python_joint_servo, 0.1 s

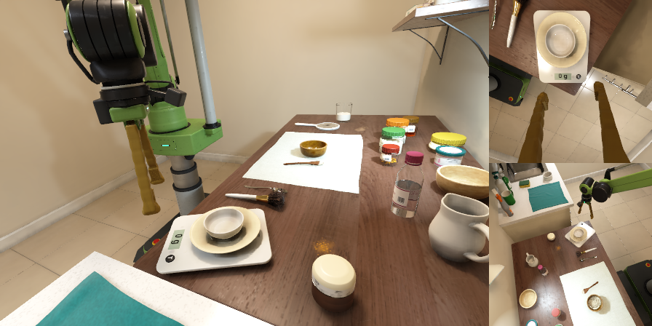R joints -42 37 121 -1 89 92, 646 530 153, 0 0 -100, 77 64 0, 96. Torso joints 182. Camera 900 858 357, -81 -43 -40, -43 90 -10
arm.servo_j([-0.726, 0.654, 2.113, -0.015, 1.556, 1.600])
arm.gripper.move(0.096)
torso.move(0.182)

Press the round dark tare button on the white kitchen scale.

finish()
